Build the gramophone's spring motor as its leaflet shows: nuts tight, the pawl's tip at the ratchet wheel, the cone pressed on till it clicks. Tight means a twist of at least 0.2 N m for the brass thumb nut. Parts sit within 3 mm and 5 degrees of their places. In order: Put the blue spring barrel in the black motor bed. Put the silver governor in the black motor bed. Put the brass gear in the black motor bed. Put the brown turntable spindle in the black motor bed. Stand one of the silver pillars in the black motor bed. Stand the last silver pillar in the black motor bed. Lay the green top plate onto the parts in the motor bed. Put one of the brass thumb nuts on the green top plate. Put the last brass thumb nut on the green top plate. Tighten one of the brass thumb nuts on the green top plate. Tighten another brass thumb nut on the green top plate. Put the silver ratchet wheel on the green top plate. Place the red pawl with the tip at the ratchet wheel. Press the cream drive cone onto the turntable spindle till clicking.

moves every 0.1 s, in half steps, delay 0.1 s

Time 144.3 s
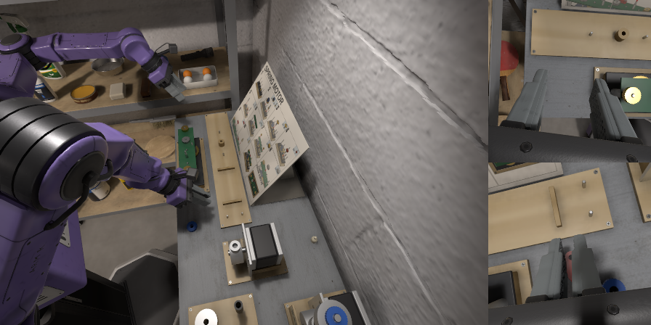C553 R468663339558581508514499401012e448548290 L439636435549587504507500400046e328591426

R491568505e541570528
R498544501503502501500e530546513
Re516524505
hold
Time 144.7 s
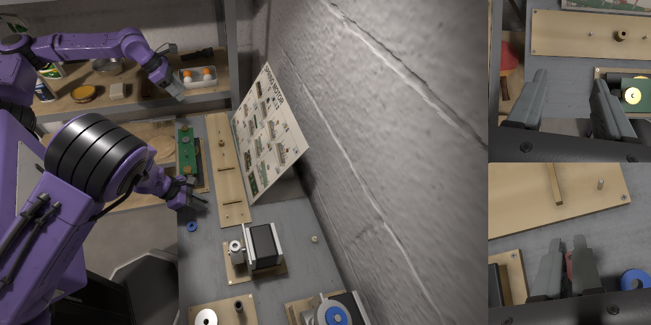C553 R465676341559581506512499401012e453560297 L439636434549587504507500400046e328591426

R498500501500500500500
hold
hold
E506502
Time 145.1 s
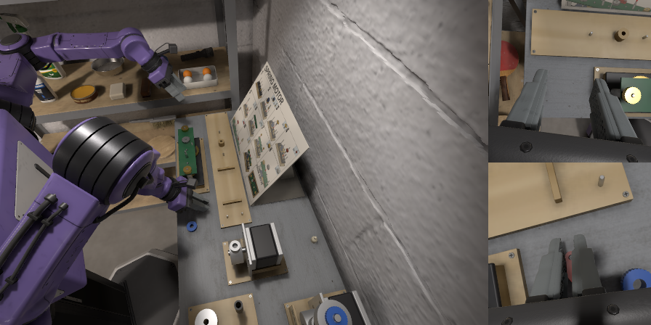C553 R465677341558581506511500401012e454561298 L439636434549587504507500400046e328591426

E526508
E557517
E591527
E619535
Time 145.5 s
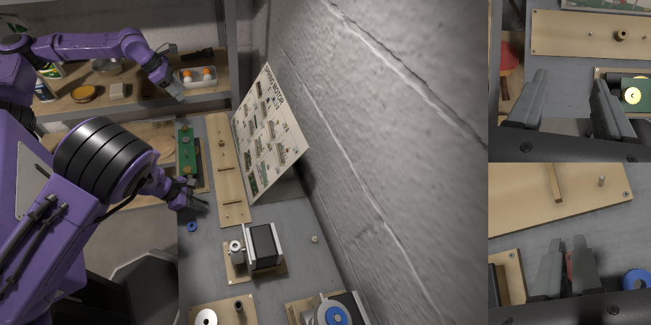C553 R465677341558581506511500401012e454561298 L439636434549587504507500400046e328591426

E636540
E639541
E628538
E603531
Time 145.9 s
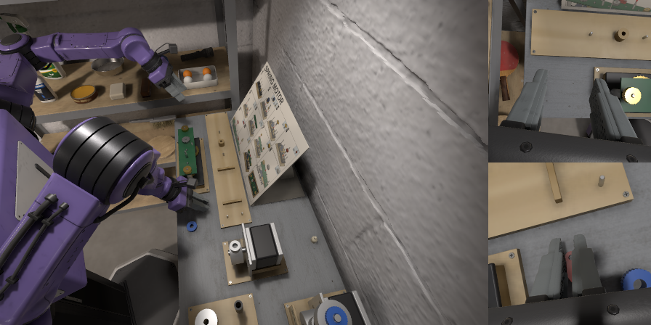C553 R465677341558581506511500401012e454561298 L439636434549587504507500400046e328591426

E569521
hold
L501500498
hold
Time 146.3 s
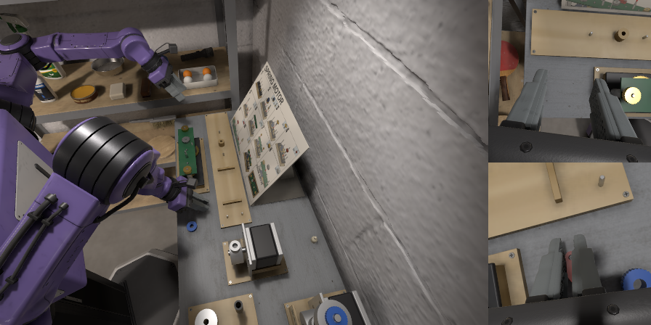C553 R465677341558581506511500401012e454561298 L439636434549587504507500400046e328591426

hold
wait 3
R500502500
R501506498e510510498
R501510498e515516497
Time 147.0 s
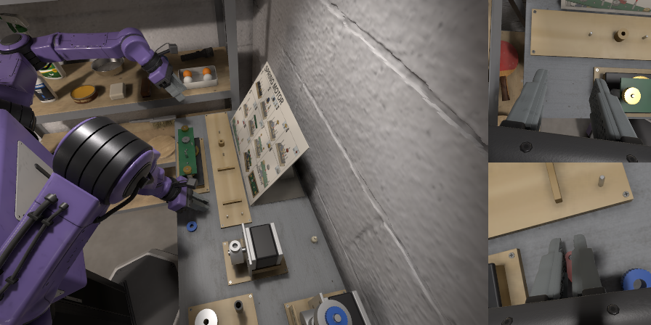C553 R465677341558581506511500401012e454561298 L439636434549587504507500400046e329591426

R501512498e518520497
R500510500e514516499
Re508510499
R500500500
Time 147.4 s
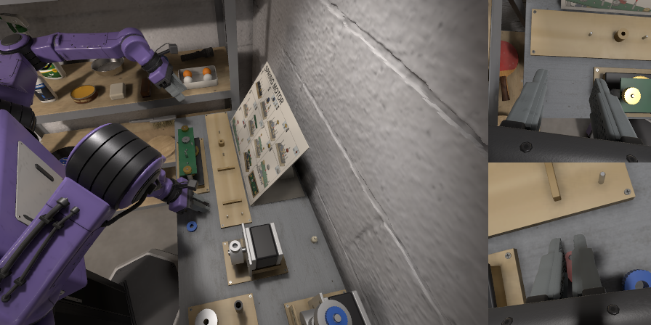C553 R465679341558581506511500401012e456564297 L439636434549587504507500400046e328591426

hold
hold
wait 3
R500500500500500500507 L504486483
R500496500 L509474461
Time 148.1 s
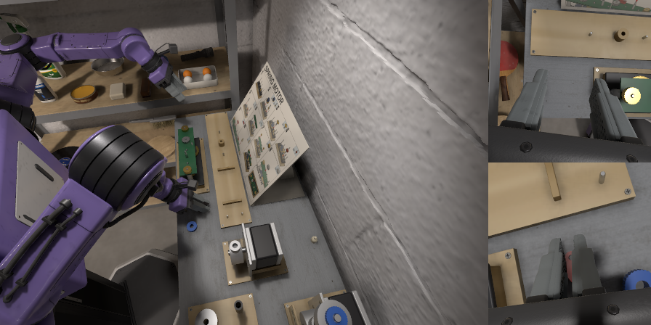C553 R465679341558581506511500401012e457564297 L439636434549587504507500400046e329591426

R500476500500498500500 L521470429500498500500
R507452498500496500500 L527478400
R525428492500492503500e504442446 L533492379500496503500
R548414486500488503500 L534502369500496503497
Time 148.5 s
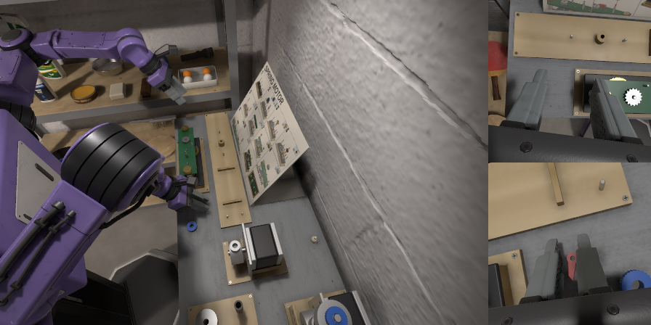C553 R466674341558581507513500401019e457562295 L443632422549587504508500400046e331588426

R573410478499486504500 L536512366
R591414472499484504500 L536516366499498502497
R602424468499482504500 L536524366499498502500
R609432466499482504504 L535528368499498502496
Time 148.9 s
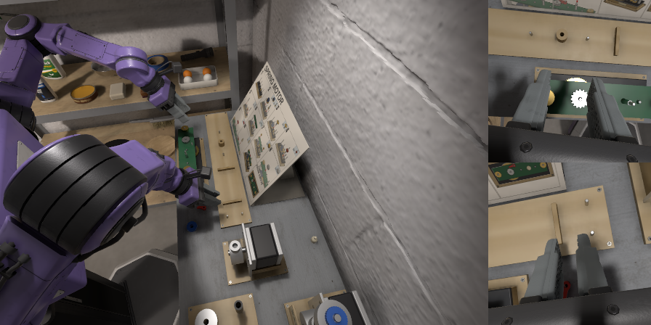C553 R478659337555582512521500402019e460551280 L449634399548588506510501401040e343579427

R613442464499484504500 L534534366499498502500
R618448465499484504506 L534538369497496500497
R620456465499482504500e518504413 L532544371
R622464464499482504503e519512422 L533548374497498500497
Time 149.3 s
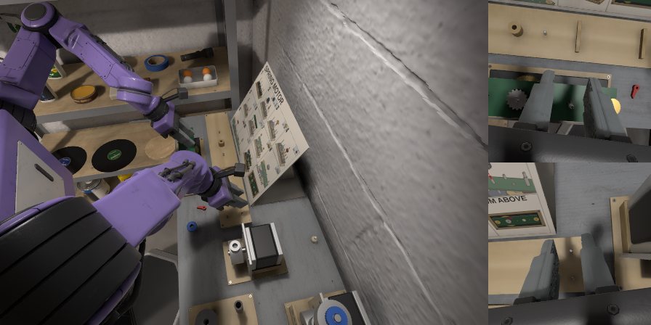C553 R497649331551584517531500405026e464547261 L455640377546588507513501401033e363571424

R624474461500482503500e521522431 L533556376499498502500
R624484461500482503503 L532564381
R627496460497482503500 L531574388499496502500
R627508460497484503503 L528582398
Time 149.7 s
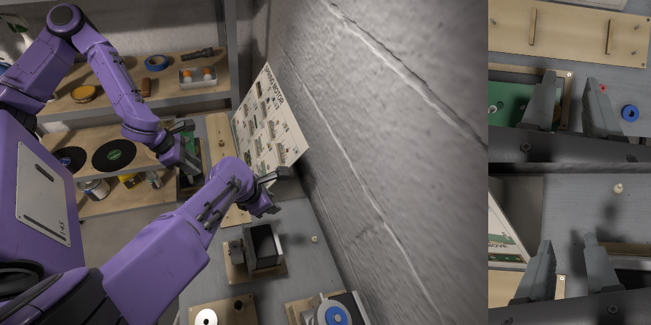C553 R519645325547586522541500409032e468551248 L460650356545589507514501401030e385569415

R623526462497484503500 L521586419
R616546464499482502500 L516584440498498499497
R598570470499482502500 L511574465500498500497
R577586476499484502500 L507560482
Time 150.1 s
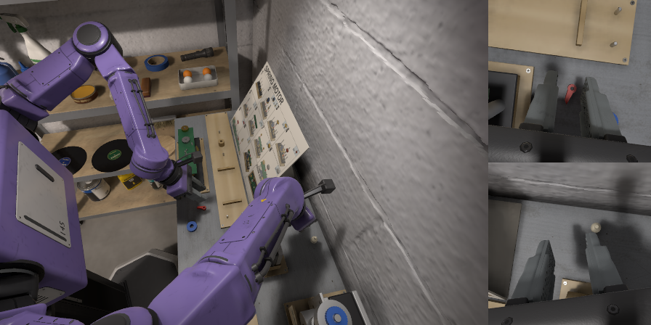C553 R540650318542587525550500414035e475561243 L464664342545589507516500401027e402576405

R553590484497486503500 L502536494
R532584490499488502500 L500518500
R514570496499490502500
R503554500500492500500
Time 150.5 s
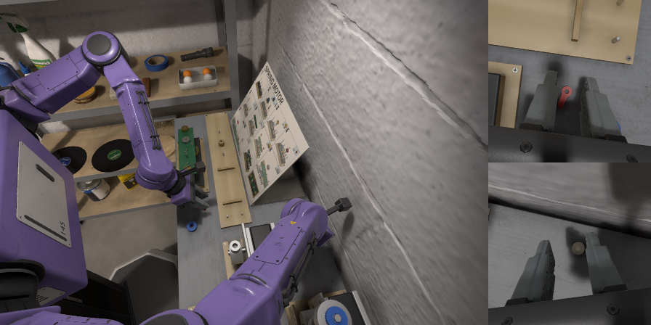C553 R549665315539588527557500418035e481574244 L465671341545589508516500401027e406581402

R500534500
R499516502
hold
hold
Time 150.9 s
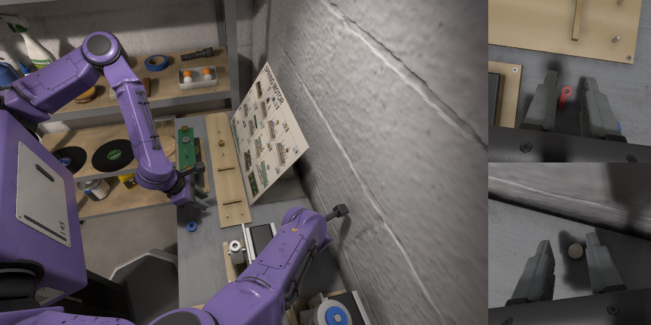C553 R549670315538588528559500420035e482578244 L465671341545589508516500401027e406581402

hold
hold
L500508497500506500500
L500518497500514500500
L500528497500516500500
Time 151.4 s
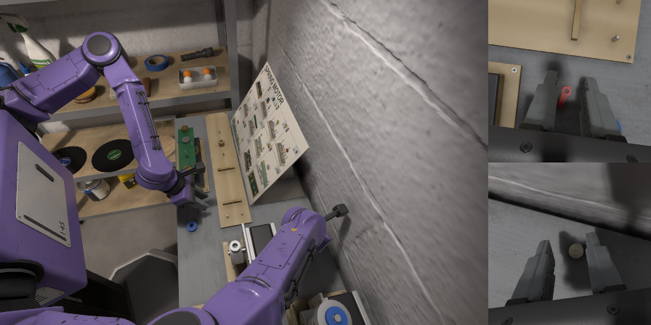C553 R549670315538588528559500420035e482578245 L465671341545589507515500401027e406581402

L500534500498514499500
L500536500498510499500
L498536499
L500524500500502500500
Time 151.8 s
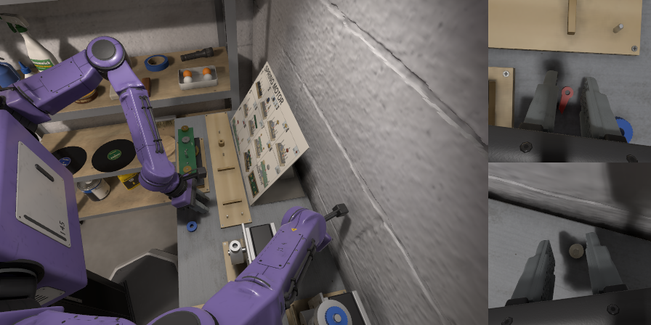C553 R549670315538588528559500420035e482578245 L465677340545589503507500400027e407584403

hold
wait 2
L500498500500500500482
hold
hold
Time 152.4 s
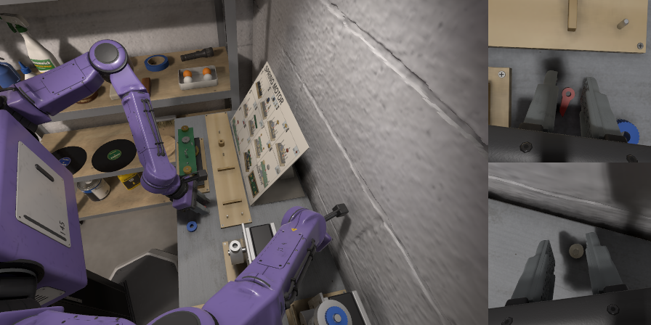C553 R549670315538588528559500420035e482578245 L465679340545589503506500400027e407586402

hold
hold
hold
L500490500
L500472500500502500500
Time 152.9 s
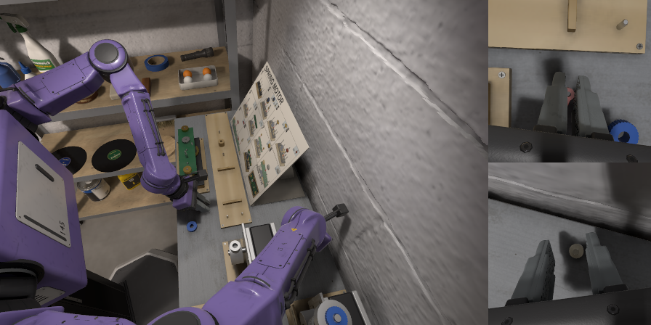C553 R549670315538588528559500420035e482578245 L465679340545589503506500400012e407586402

L499450502500510500500
L497430500500524500500
L498412506500534500500
L495402512500542500500
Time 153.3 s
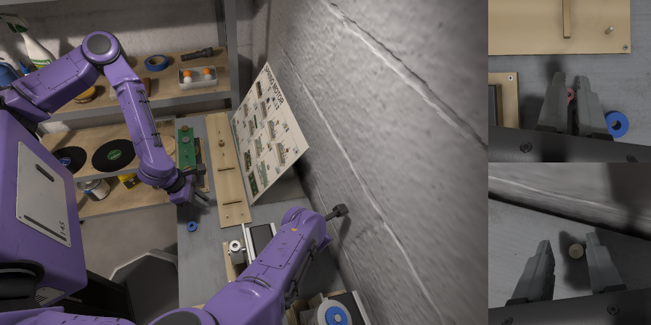C553 R549670315538588528559500420035e482578245 L465670340545589499498500400012e404582404

L492400525500546500500
L489402535500548500500
L486412551500548500500
L482424566500548500500
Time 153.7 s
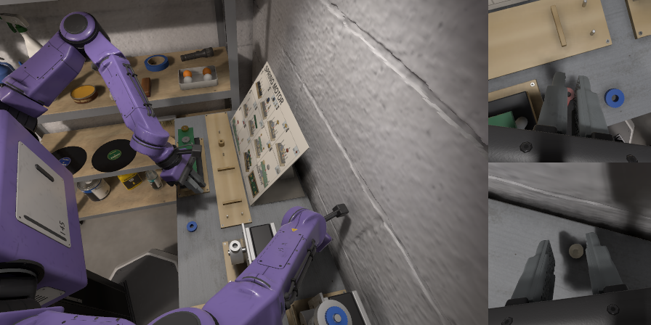C553 R549670315538588528559500420035e482578245 L463654345544589487472500404012e393573411

L479440579499548502500
L475456589499548502500
L474472596499548502500
L473488600500548500500
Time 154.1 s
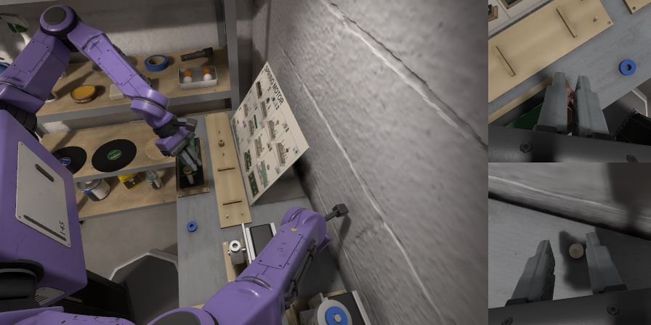C553 R549670315538588528559500420035e482578245 L460643358538589476446500416012e376572420

L472502602500548500500
L471514601500548500500
L472522596499546502500
L475528586499542502500
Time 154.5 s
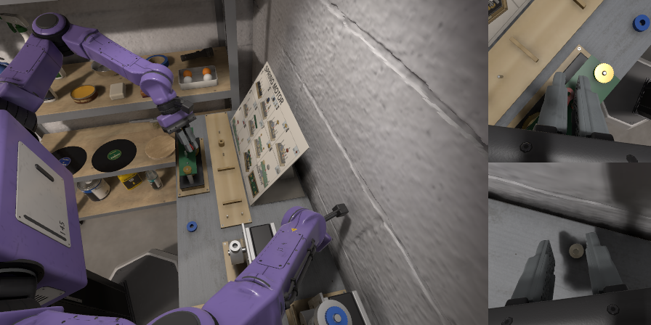C553 R549670315538588528559500420035e482578244 L455643375531589466425501434012e363578426

L479532571499536502500
L485534552502528501500
R500500500 L490528534502518501500
L494516516
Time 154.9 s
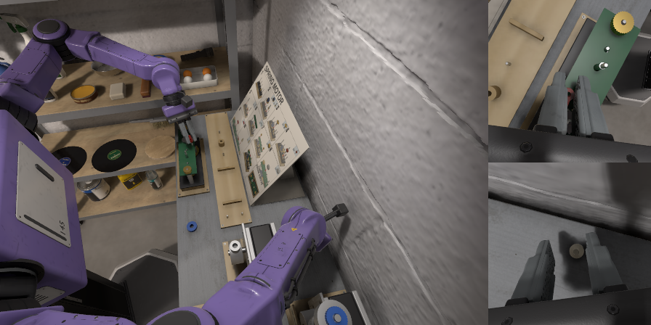C553 R549670315538588528559500420035e482578245 L451649387522589460413500451012e359583428

hold
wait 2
L500502500
L501504498
L503510497500502500500
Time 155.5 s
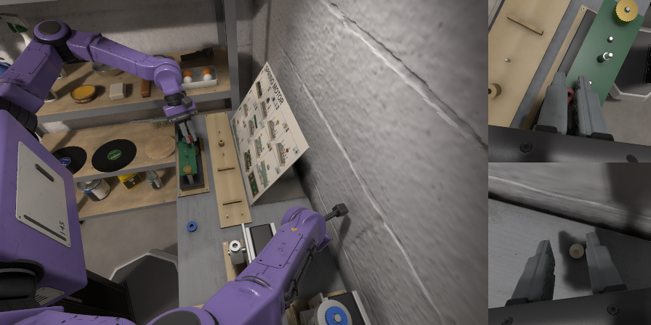C553 R549670315538588528559500420035e482578245 L451650388521589460412500453012e359583428

L501512498
L501514498
L500514500
L498514499
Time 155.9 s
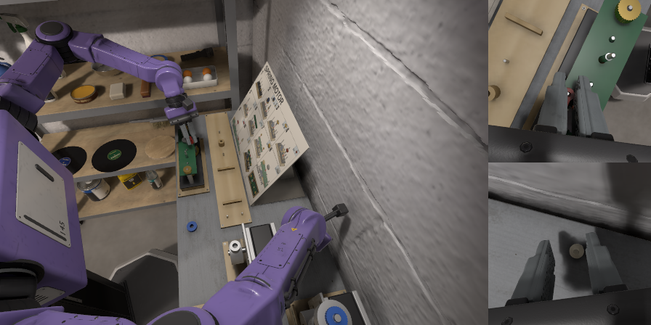C553 R549670315538588528559500420035e482578245 L451652388521589460411500454012e360584428

L500514500
L500514500
L500510500
hold
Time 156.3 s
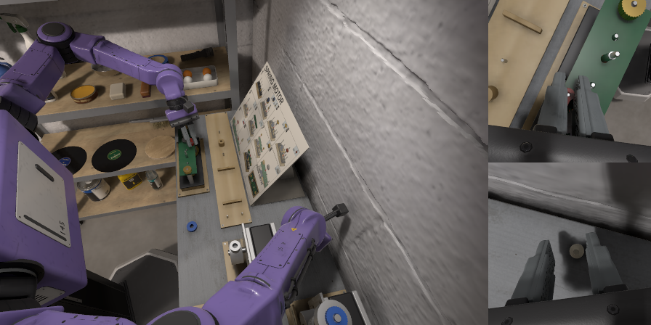C553 R549670315538588528559500420035e482578245 L451655388521589460411500454012e361585428

hold
R503520497 L498504499500500500507
R504540495 L500500500
R504550495 L499486502500496500500
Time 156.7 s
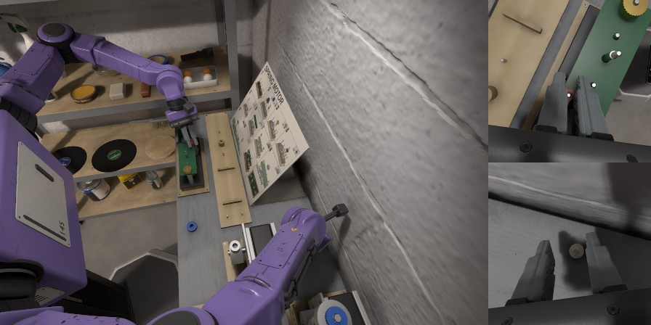C553 R549671315538588528559500420035e482579245 L451655388521589460411500454016e361585428

R503544497 L499470507500492500500
R501530498 L495462519500482500500
R498514499500500500474 L491464532498472499500
L489466548498462499500
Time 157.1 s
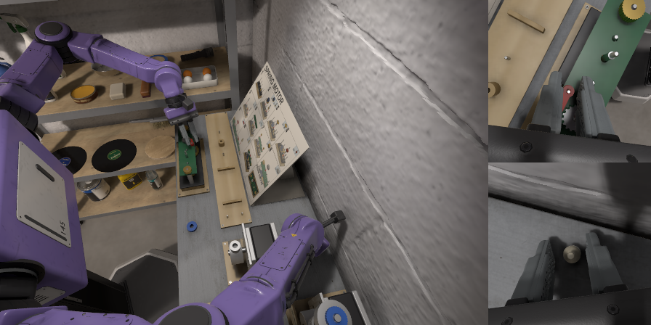C553 R550679315538588528560500420035e484583246 L451652389523589461413500450019e358584428

L487470557498456499503
L487470562498454499500
R501496498 L486472564498454499506
R500480500 L485474565498454499500
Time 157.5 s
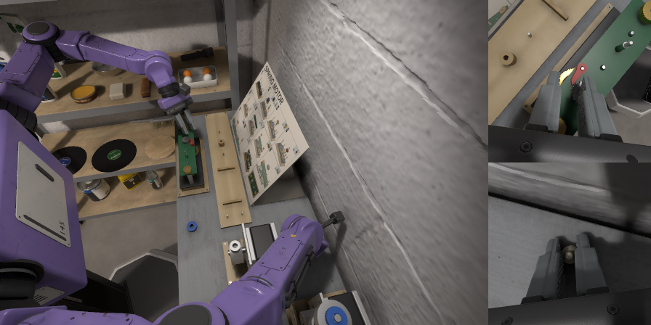C553 R550679315538588528560500420017e484583246 L449646398533588466428500430022e349584429

R499460502500498500500 L483476567498454499506
R488432508500494500500 L483478567500454497500
R472414518500488500500e484446482 L482478566500452497506
R446406533500484500500e480436483 L482478566500452497500
